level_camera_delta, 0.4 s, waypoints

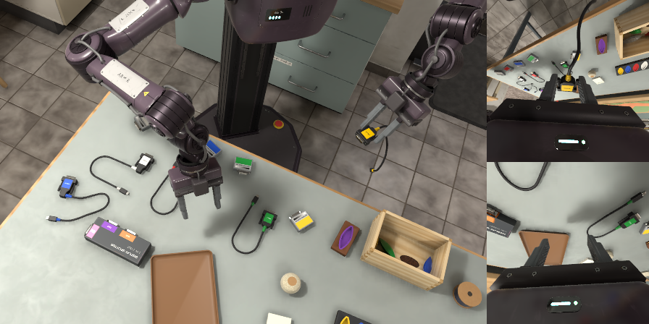R -6 971 419, 16 91 -39, 93 -1 36, 70. L 380 825 565, -44 85 -29, 54 0 -84, 37. Camera 1895, 8 87 49, 100 -10 0

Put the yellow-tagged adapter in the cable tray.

R634508505529494513500 L500500500500500500463
